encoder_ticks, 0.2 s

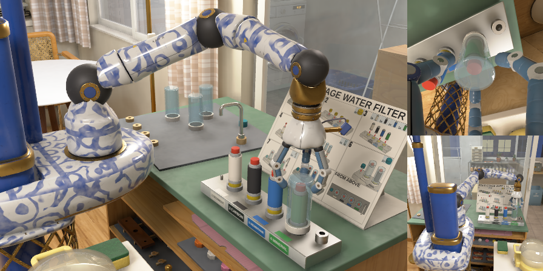R joints 19 65 -76 80 63 82 50, 350 -458 163, 0 0 -100, -81 -59 0, 60, tips 0 -38 147, 33 19 147, -33 19 147. Torso joints 535. Base. Camera -338 -1121 659, 51 77 -38, 83 -55 -1
2267,2791,1188,2961,2765,2975,2615,60,0,-38,147,33,19,147,-33,19,147,535,0,0,2048

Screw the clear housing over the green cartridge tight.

2275,2766,1223,2960,2729,2952,2311,60,0,-38,147,33,20,147,-33,19,147,534,0,0,2048
